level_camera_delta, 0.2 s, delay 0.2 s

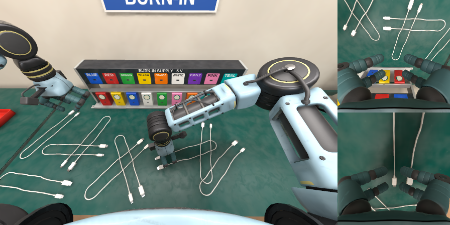R -11 494 181, 8 100 2, 34 -1 -94, 20, tips 19 -18 110, 19 19 109, -19 18 109, -19 -19 109. L -344 309 277, 0 100 0, -100 0 0, 33, tips 19 25 110, 19 -25 110, -19 -25 110, -19 25 110. Base. Head 0 50. Camera 521, 0 77 64, 100 0 0

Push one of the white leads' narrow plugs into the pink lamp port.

R504530499502500497485t500505498i500493496m500493496r500507496 L500500500500500500501t500500500i500500500m500500500r500500500 E500500
